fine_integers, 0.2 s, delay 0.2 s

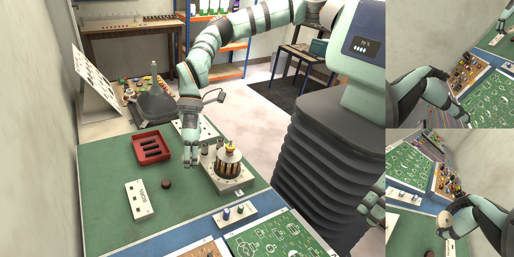R 529 -81 162, 1 0 -100, 51 86 1, 39, tips 13 13 104, 20 65 105, 5 66 105. L 397 244 316, 0 0 -100, -100 0 0, 81, tips 13 10 103, 18 -89 104, 3 -90 105. Base. Camera 715 301 562, -36 -72 -59, -90 43 2
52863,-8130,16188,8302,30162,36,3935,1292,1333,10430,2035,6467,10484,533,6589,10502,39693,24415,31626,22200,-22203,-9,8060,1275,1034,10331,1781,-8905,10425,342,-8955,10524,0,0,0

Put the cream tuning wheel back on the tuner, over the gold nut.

43423,-10000,18391,8278,30276,21,2445,1359,2202,10324,1993,6107,10434,529,6119,10409,39683,24389,31656,22211,-22208,-24,8060,1275,1033,10331,1781,-8905,10425,342,-8955,10524,1,-4,0
